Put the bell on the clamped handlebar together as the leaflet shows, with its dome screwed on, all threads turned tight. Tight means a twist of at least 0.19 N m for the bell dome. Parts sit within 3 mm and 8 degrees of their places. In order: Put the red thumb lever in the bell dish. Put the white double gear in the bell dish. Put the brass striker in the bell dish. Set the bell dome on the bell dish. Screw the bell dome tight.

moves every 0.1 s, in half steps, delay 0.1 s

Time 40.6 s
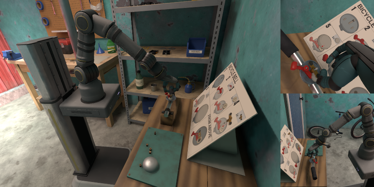C530 R537594412508600500600492498009t514524591i514555592m506536563e444506425

R495490483
hold
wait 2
Rt500500501i500501502
Rt500495506i500508508m499501509
Rt500482513i501521513m498512529
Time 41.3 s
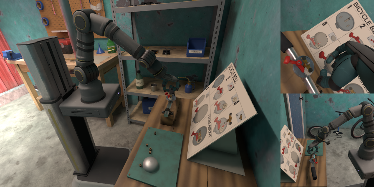C530 R536591409506600500600494498009t514524591i514555592m506536563e443505426

Rt499472512i502529510m499531539
Rt500473507i504525504m500549533
Rt499481500i505514499m501539515
Rt499491499m501524502
Rt499496499m501512499
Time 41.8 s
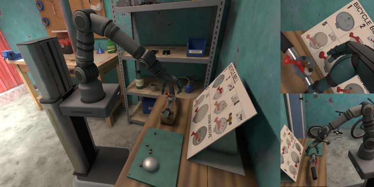C530 R536591409506600500600494498080t514492604i518588604m505581606e443505426

hold
hold
R496500486500496500500t500502501i500494501m500496500
R489500470500490500500t500504501i500492501m500495500
R477500442501482502500t500505501m500495500
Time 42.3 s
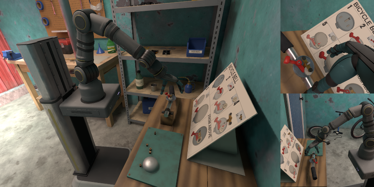C530 R536591408506600500600494499081t513490603i520588604m505589605e443505425

R464502418499472503500t500505501m500495500
R453502389500462504500
R445502369500456504500t500503500
R440504358500452504500t500500501i500499500
R436506354500450504500t500503501i500497501m500497500
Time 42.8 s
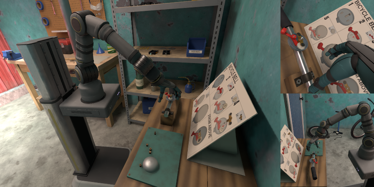C530 R528592391504600501598496519072t513496605i520581605m505582605e443507417

R434516354498454505500t500501499i501500500m500499500
R434526354498462505500t500502500i500499500m500498500
R436542360499472503500t500505500i500497500m500497500
R438554364499482503500t499498499i500501500m500501500
R441562371498488501500t499498499
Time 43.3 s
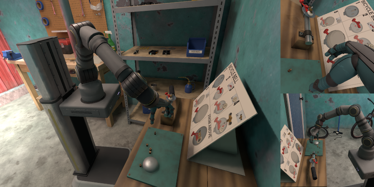C530 R515595360501600501587499548067t513499605i520579605m505579605e446517398

R447562379498492501500
R456554401
R466542423498496501500
R477526453
R490512478
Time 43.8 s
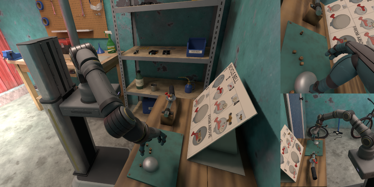C530 R504607336500600501584500554071t512497604i520580605m505581605e447534383

hold
hold
hold
R502514499
R502528499
R502540499
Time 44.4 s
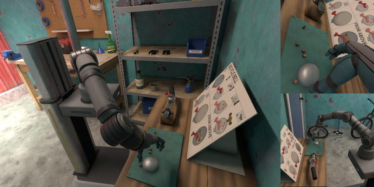C530 R503609333500600500584500555071t512497604i520580605m505581605e447537381

R501542502
R501542502
R500540500
R500538500
R500534500
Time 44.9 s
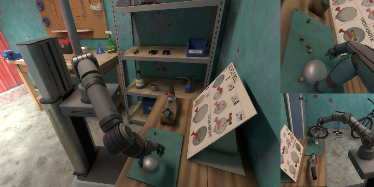C530 R503618333500600500584500555071t512497604i520580605m505581605e448541380

R501522502
R501512502
hold
hold
hold
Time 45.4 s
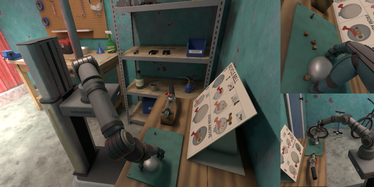C530 R503623333500600500584500555071t512497604i520580605m505581605e448543379

Rt500503500i500498500m500497500
Rt500505500i500496500m500495500
Rt500505500i500496500m500495500
Rt500505500i500496500m500495500
Rt500505500i500496500m500495500
Rt500505500i500496500m500495500
Rt500505500i500496500m500495500
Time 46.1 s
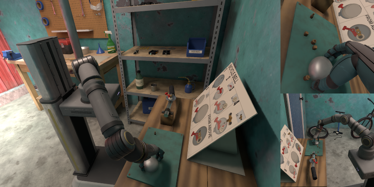C530 R503623333500600500584500555058t513504604i520575605m505574605e448543379

Rt500501500i500496500m500495500
Ri500495500m500501500
Rm500501500
Rt500505500i500499500m500498500
Rt501513500i500496500m500494499
Rt501520498i499493499m500490498
Rt501521498i499491499
Rt501521497i499490499m500490498
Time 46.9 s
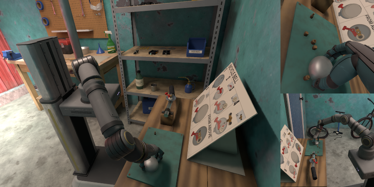C530 R503622333500600500584500555051t513507605i520570605m505570605e448543379

Rm500489498
Ri499490499
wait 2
R500486500
R501472502
R504456509500498500500
R509448520500492500500
R521436543500484500500
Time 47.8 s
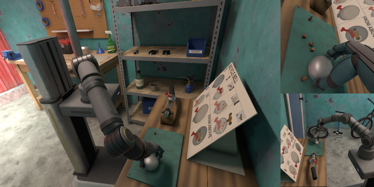C530 R503619334500600500584500555049t512508604i520570605m505570605e448541380

R530428568500474500500
R539420590500466500500
R544416605500462500500
R548418614501458502500
R551424620501458502500
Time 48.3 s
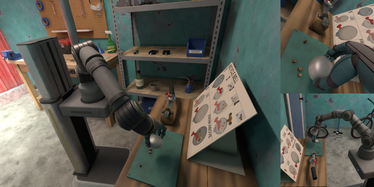C530 R509604348500600499572500569049t512508604i520570605m505570605e449530387

R556438626503456501500
R555454631503456501500
R558472636500456500500
R559486638500456500500
R559492640500458500500
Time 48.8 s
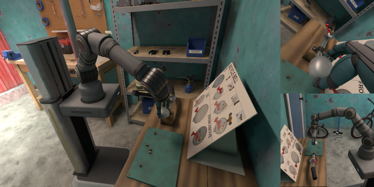C530 R520592374500600499547501588049t512508604i520570605m505570605e453522397

R559494640500458500500
R557494634500460500500
R554496627500462500500
R546498609500466500500
R536498587500474500500
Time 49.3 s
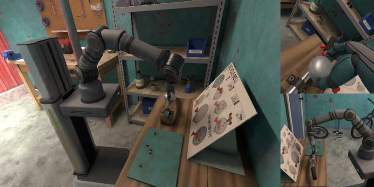C530 R532591403500600499519501598049t512508604i520570605m505570605e461522405

R522498554502484499500
R511498526502492499500
hold
hold
hold
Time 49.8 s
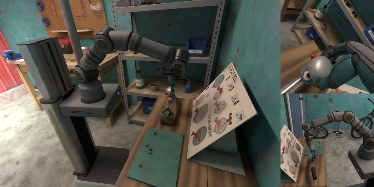C530 R537590415500600499507501600049t512508604i520570605m505570605e465524408

R500512500
R498524501497500499500
R498530501
R498528501
R499518498
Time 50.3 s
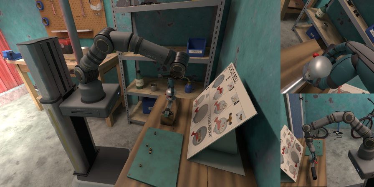C530 R537594415500600498506502600049t512508604i520570605m505570605e466524408

R499510498
hold
hold
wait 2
R500502500
R500504500
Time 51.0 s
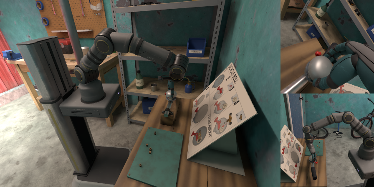C530 R537596415501600498506502600049t512508604i520570605m505570605e466525407

R500508500
R500508500
R500508500t502520497
R500506500
R500506500
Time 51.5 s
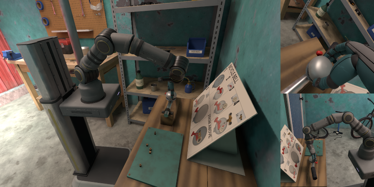C530 R537598415501600498506502600049t513508604i520570605m505570605e466525407

R500506500
hold
hold
hold
R499502498500530500500
R500502500500562500500t502521497i499489499
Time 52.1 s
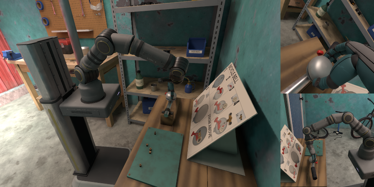C530 R537598415501600498506502600049t513508604i520570605m505570605e467526407

R500500500500596500500
R500500500500616500500
R500500500500628500500
R498502501500632500500
R498502501500632500500
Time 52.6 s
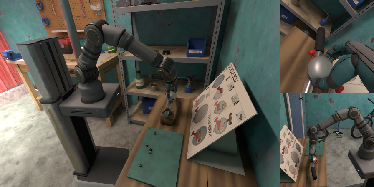C530 R537599415499600498565502576049t513507604i520569605m505569605e456515412

R498502501500628500500
R498502501500614500500
R498502501500598500500
R499502503500584500500
R499502503500580500500
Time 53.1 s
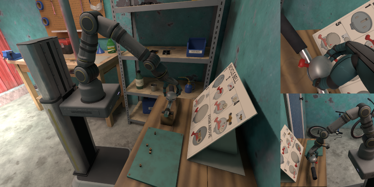C530 R537599415497600500600503499049t512508604i520570605m505570605e449507428

R499502503500582500500e515508594
R501502502498586501500
R501500502496596502500
R501500502496612500500
R503498501496624500500e548564608
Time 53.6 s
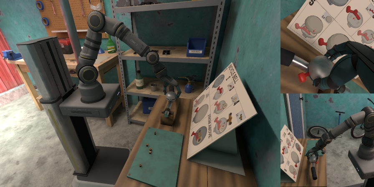C530 R537599415497600503581504442049t512508604i520570605m505571605e452509446

R503498501496630500500
R503500501496632502500
R503500503498634501500
R503500503498634501500
R503500501498634501500
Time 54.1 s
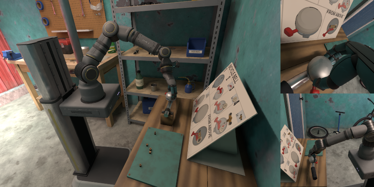C530 R537599415500600502502502400049t512508604i520570605m505570605e464524463

R503502501501626502500
R503502501501612502500
R501502502501586502500t505521497i498489499
R501500502501550502500
hold
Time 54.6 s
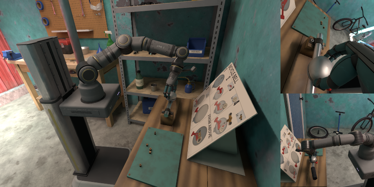C530 R537599415502600501426502433049t511509604i520570605m505570605e480540456

R503500501
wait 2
Rt503515499i499491500m500491499
R503496501500500500500t501505500i500497500m500497500
R503492501498500501500t500499500i500501500m500501500
R501490502497494503500t500499500i500501500m500501500
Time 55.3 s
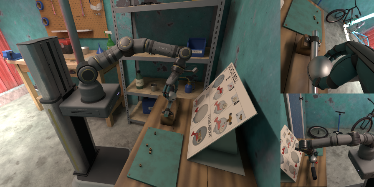C530 R537598415501600501419502441050t513508604i519571605m505571605e482541454

R501490502497466503500t500498500i500502500m500501500
R500494500498432501500t500497500i500502500m500502500
R500494500500398500500t500494500i500505500m500505500
R499496498500374500500t500495500i500503500m501505500
R497498499498360501500t500497500m501503500
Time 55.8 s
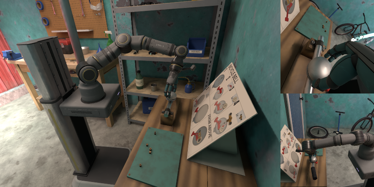C530 R538597415501600500441501419057t512505604i520574605m505574605e476536459

R497500499498352501500m501500500
R498500501498350501500t500501500
R498500501500352500500m500499500
R499502503500362500500
R499502503500374500500
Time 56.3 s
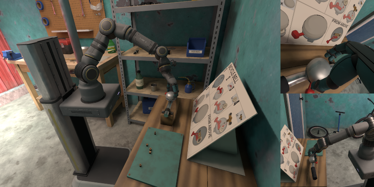C530 R537597415499600500540501408061t512502604i520576605m506576605e457516459

R498500501499386498500
R500496500501400497500e468468394
R501494497501412497500
R501494497499420498500e484490415
R500494496499418498500
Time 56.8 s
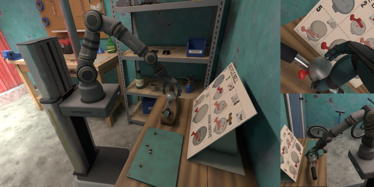C530 R537598416498600500594502465061t512503604i520576605m505576605e449507438

R503494497501412497500
R504492498503406497500
R506492499503392497500
R504494500504374498500e541536429
R504496498504362498500
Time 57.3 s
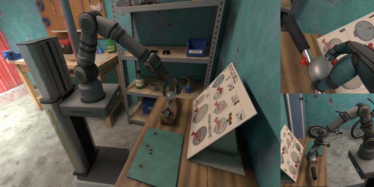C530 R537597415499600498593502537061t512503604i520576605m505576605e451509419

R501500497504354500500
R500502496504362500500
R498506496503374501500
R498506496503408501500
R498504496503448501500
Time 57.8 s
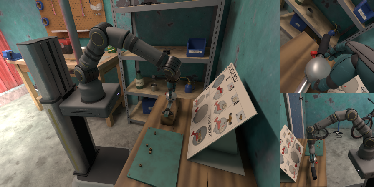C530 R537597415500600499529501596061t512503604i520576605m505576605e463521410

hold
R499500498500494500500
hold
hold
R500502500500504500500t500504500i500497500m500497500
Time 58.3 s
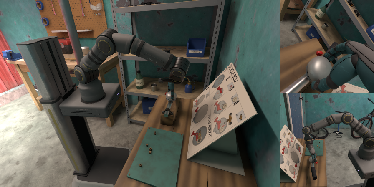C530 R537598415500600500506500600061t512503604i520576605m505576605e468526408

R500504500500506500500t500505500i500496500m500495500
R500504500500508500500t500505500i500496500m500495500
R500502500500514500500t500501500i500496500m500495500
R500500500500536500500i500495500m500495500
R500500500500564500500i501500500m500499500
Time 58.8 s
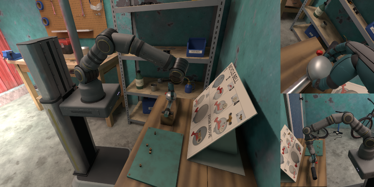C530 R537599415500600500511500599053t512506604i520572605m505571605e467525408

R499500498500594500500t501510500i500498500m500497499
R499500498500614500500t502518499i500495500m500494499
R497498499500626500500t503524497i499491499m500491498
R498498501500630500500
R499500503500628500500t504523497i499489499m499489498
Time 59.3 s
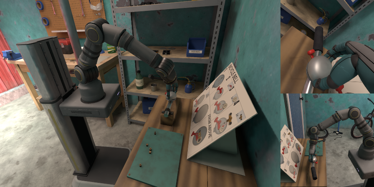C530 R537599415500600500568501573049t511508604i520570605m506569605e456514414

R499502503500626500500
R499502503499612498500
R499500503499594498500
R500502504499582498500
R500502504499578498500e509504590
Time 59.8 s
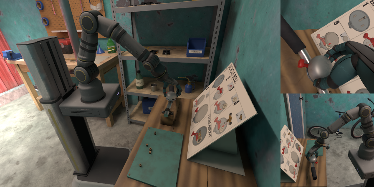C530 R537599415499600500600501496048t511509604i520570605m505569605e449507428

R502502504499580498500
R502502504500582500500
R502500504498588501500
R503500503496604502500e536552622
R503498503496618500500
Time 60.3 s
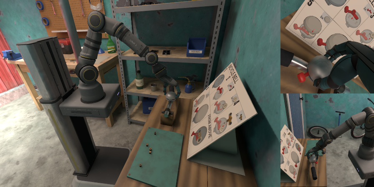C530 R537599415500600502581501441049t511509604i520570605m505570605e452509448

R503498503496628500500
R503498503496630500500
R503500503498632501500
R503500503498632501500t506522497
R503500503498632501500
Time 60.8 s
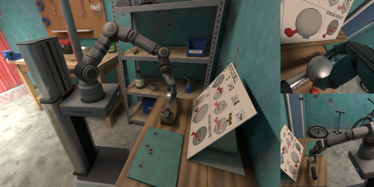C530 R537599415500600501505501400048t510509604i520570605m505569605e464525466

R503500503498626501500
R503500501501614502500
R503500501501590502500
R502500499501556502500
hold
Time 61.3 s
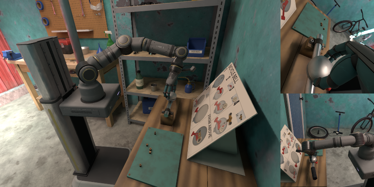C530 R537598415501600500427500432048t511509605i520570605m504570605e480541458

hold
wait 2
Rt503513499i499493500m501493499
R504496498t500502500i500499500m500499500
R504492498t500499500i500501500m500501500
R502490499500494500500t500499500i500501500m500501500
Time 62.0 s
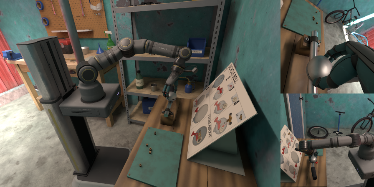C530 R537598415500600500419500441049t512509605i520571606m505570606e482543455

R502490499500468500500t500498500i500502500m500501500
R500494500500434500500t500497500i500503500m500502500
R500496500500396500500t501494500i500504500m500505500
R498498501498372501500t501496500
R498498501498358501500m501503500
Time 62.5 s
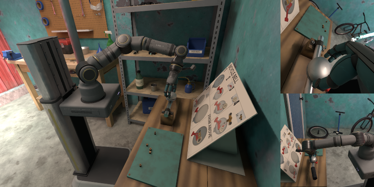C530 R538597415501600500441501419056t512505605i520574606m504574606e477537461

R497498499498354501500m501500500
R497500499498352501500
R498502501498354501500
R499502503498362501500
R499502503500372500500
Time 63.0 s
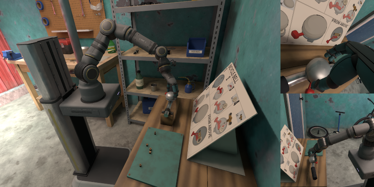C530 R537597415500600500539500408060t512503605i520576606m505576606e457517462

R498500501502386499500
R500496500501400497500e467464386
R501492497501412497500
R503492497499420498500e484490413
R502492495499418498500e491498419
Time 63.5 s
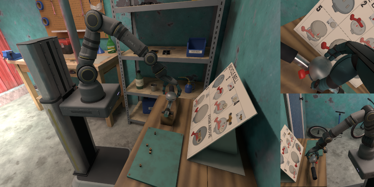C530 R537598416499600500594501465060t512503605i520576606m505576606e449507439

R504494498501410497500
R504494498503402497500
R504494500503388497500
R504494500504372498500
R504496500504360498500
